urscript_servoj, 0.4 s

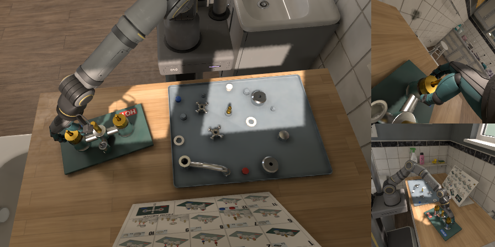R joints 2 43 -49 91 14 30 33, 450 -368 930, 0 2 -100, 22 -98 -2, 45, tips 13 10 104, 20 68 105, 6 68 105. Torso joints 538. Base. Camera 747 -15 1600, -42 0 -91, 7 100 -3
servoj([0.0356, 0.7442, -0.8512, 1.5805, 0.2474, 0.5299, 0.5725])
rq_move(112)
set_thumb([0.013, 0.010, 0.104])
set_index([0.020, 0.068, 0.105])
set_middle([0.006, 0.068, 0.105])
set_torso([0.538])
set_base([0.000, 0.000, 0.0000])

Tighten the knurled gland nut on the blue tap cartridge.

servoj([0.8574, 0.5401, 0.0253, 1.6216, 0.4480, 0.4052, -0.6710])
rq_move(114)
set_base([0.000, 0.000, 0.0002])
